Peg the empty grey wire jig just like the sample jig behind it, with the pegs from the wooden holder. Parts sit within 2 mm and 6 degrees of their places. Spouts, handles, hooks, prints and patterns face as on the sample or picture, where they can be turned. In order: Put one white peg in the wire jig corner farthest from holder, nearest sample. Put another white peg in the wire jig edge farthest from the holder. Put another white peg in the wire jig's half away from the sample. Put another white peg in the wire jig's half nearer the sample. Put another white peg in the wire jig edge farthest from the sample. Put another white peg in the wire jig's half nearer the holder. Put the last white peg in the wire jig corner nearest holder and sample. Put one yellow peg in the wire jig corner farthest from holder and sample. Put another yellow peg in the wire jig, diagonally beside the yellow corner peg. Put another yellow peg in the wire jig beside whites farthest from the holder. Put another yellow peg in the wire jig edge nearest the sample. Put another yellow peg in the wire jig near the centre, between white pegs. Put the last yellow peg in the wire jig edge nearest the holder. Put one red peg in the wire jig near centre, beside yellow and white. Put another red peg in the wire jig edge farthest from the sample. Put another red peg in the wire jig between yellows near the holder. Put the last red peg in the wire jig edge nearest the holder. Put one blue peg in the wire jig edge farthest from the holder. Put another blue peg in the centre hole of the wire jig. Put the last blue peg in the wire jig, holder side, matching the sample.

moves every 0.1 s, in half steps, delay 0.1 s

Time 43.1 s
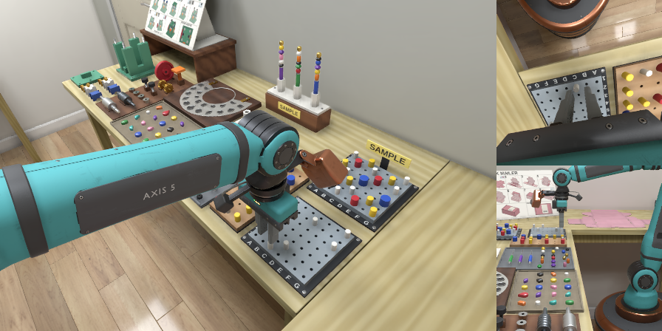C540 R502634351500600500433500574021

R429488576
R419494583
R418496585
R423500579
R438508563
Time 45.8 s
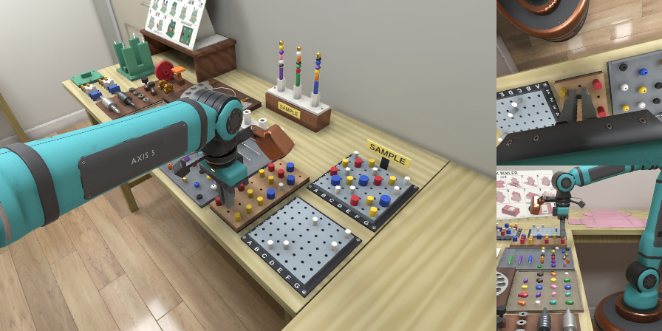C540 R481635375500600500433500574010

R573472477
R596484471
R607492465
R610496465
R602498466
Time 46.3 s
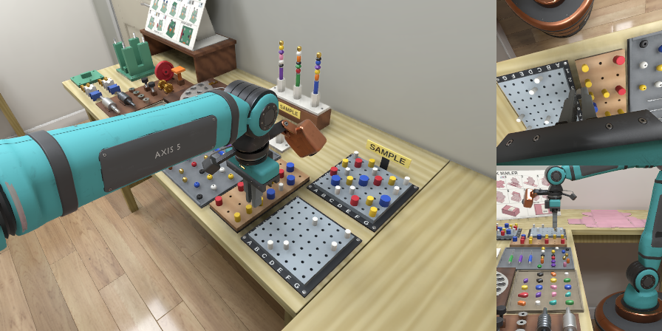C540 R498631370499600500433499574010

R581506474
R559516480
R532528489
R514532494
R503528497
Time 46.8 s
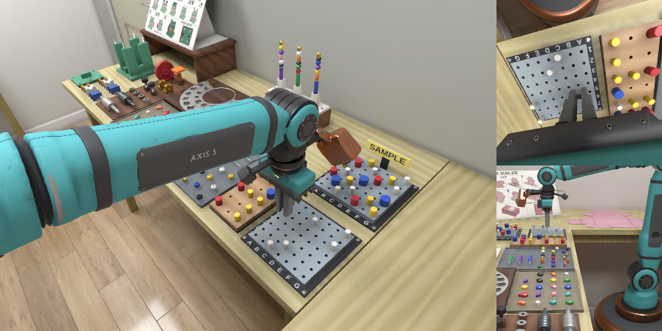C540 R513634365500600500433500574010

R499520499
R499512499
hold
hold
hold
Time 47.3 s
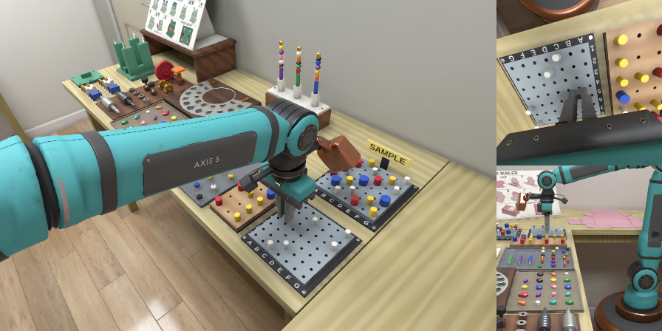C540 R513638365500600500433500574010

hold
R499500499
R499502499
R499506499
R500508500
R500512500
R499512499
R499512499
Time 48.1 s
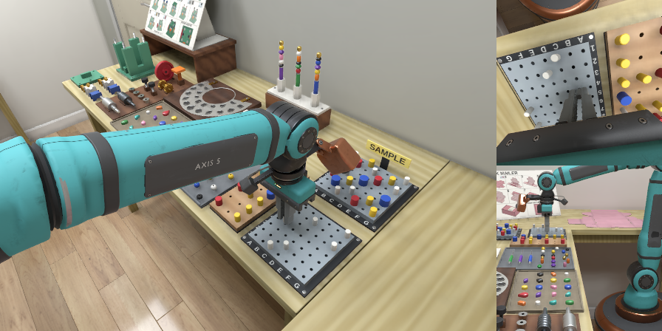C540 R513640365500600500433500574010

R499510499
hold
R499504499
hold
hold
R499498499
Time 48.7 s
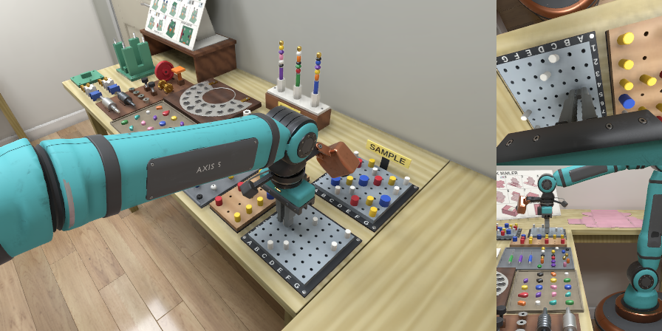C540 R513642365500600500433500574010

hold
hold
hold
R499498499500500500511
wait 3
R499496499
R499488499
R499478499
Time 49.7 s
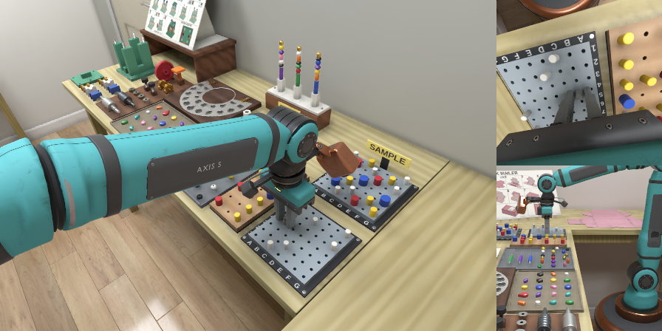C540 R513642365500600500433500574021

R499468499
R499462504
R498462517
R498466538
R497474568
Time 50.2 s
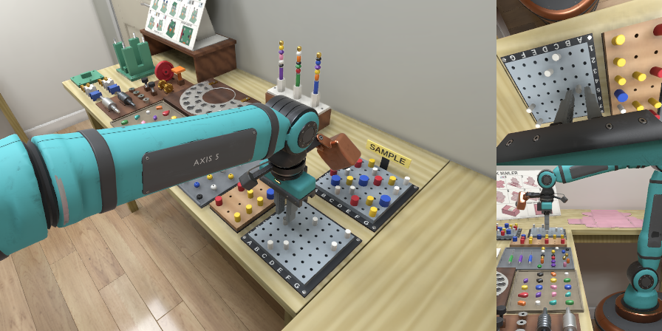C540 R513636366500600500433500574021

R497482592
R495490609
R495498606
R495508585
R497520560
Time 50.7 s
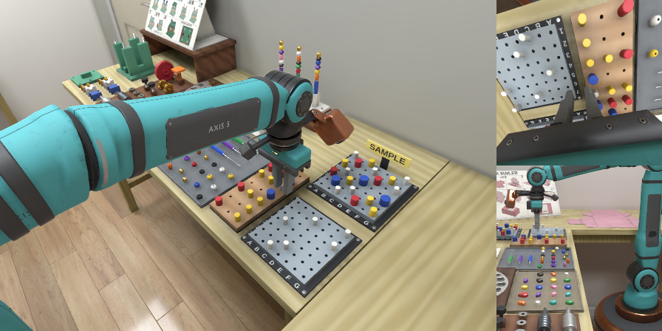C540 R512633382500600499433500574021

R497530530
R499534513
R499532501
R499528499
R497520497
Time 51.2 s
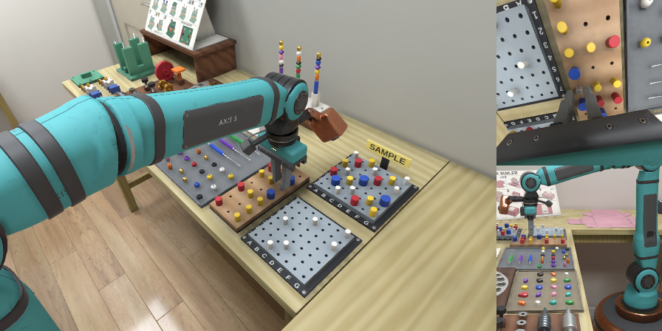C540 R512639392500600500433500574021

R499512499
hold
hold
R500498497
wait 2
R499498499500500500479
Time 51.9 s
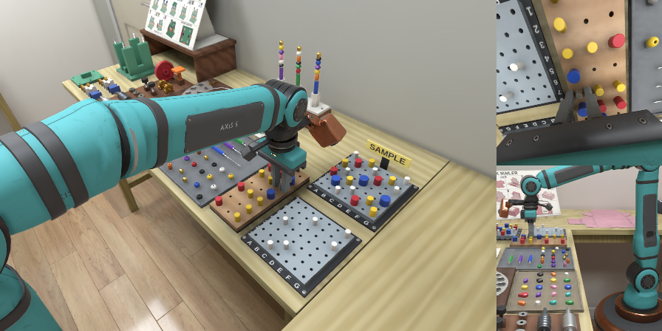C540 R512642392500600500433500574021

hold
hold
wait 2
R499494499
R499486499
R499474499
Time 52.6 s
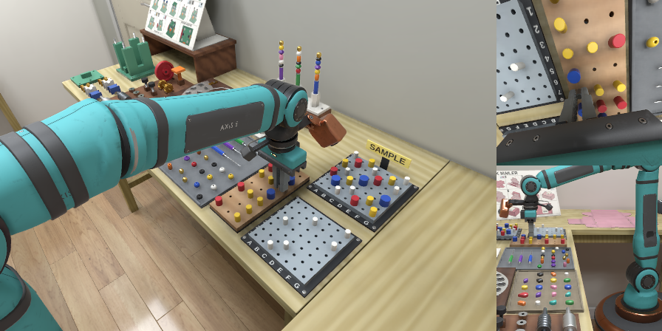C540 R512642392500600500433500574010

R499464499
R505456491
R515454481
R529460462
R544468446
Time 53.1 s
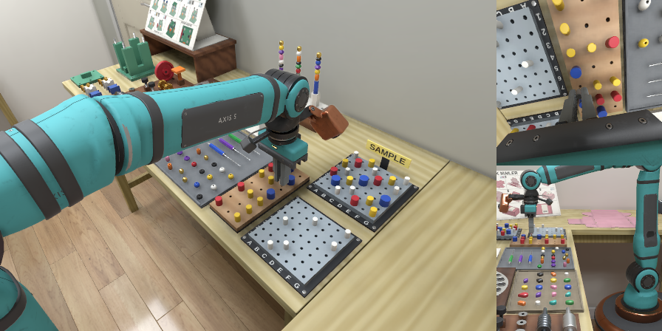C540 R512636392500600500433500574010

R548488441
R540506450
R526522469
R512530484
R504528493
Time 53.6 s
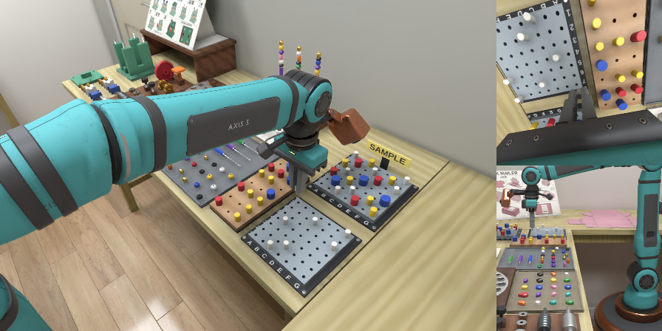C540 R521633382499600500433500574010

R500524497
R499514499
hold
hold
R499498499
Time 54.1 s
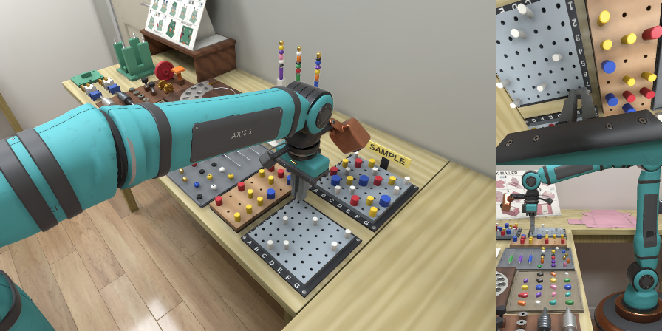C540 R522638381500600500433500574010

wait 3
R499500499
R499504499
R499508499
R499510499
R499510499
R499512499
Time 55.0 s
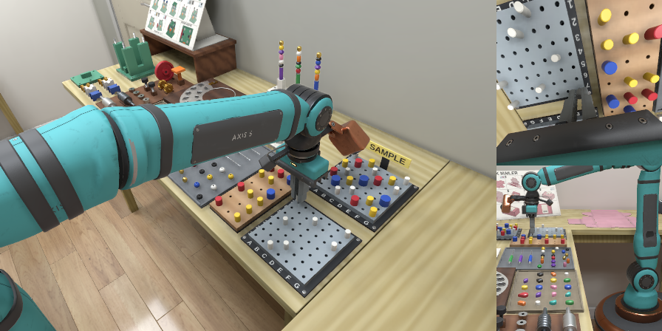C540 R522639381500600500433500574010

R499512499
R499510499
R499506499
hold
hold
R499498499
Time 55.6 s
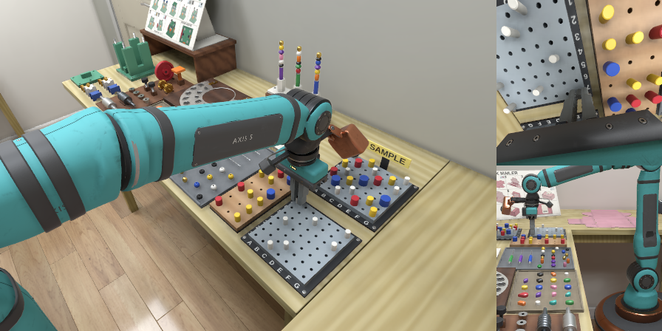C540 R522642381500600500433500574010

hold
hold
hold
R499498499500500500514
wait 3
R499496499
R499490499
R499482499
